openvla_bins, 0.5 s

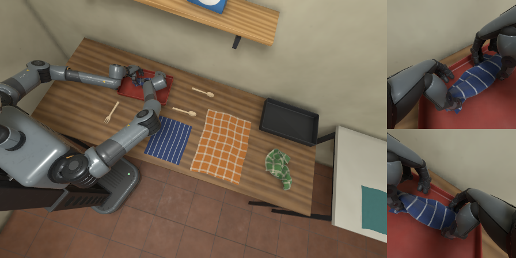R -245 -305 1263, -32 27 91, 17 -93 33, 56, tips 16 11 124, 27 83 125, 6 84 124, -13 41 66. L -356 -330 1257, 10 38 92, -26 90 -35, 55, tips 17 -11 124, 27 -83 125, 6 -83 125, -13 -40 67. Base. Camera 1146, 11 -33 -94

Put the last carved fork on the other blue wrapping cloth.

129 123 129 125 128 128 149 128 128 128 128 128 128 128 128 128 128 128 128 129 123 129 126 127 128 148 128 128 128 128 128 128 128 128 128 128 128 128 128 128 128
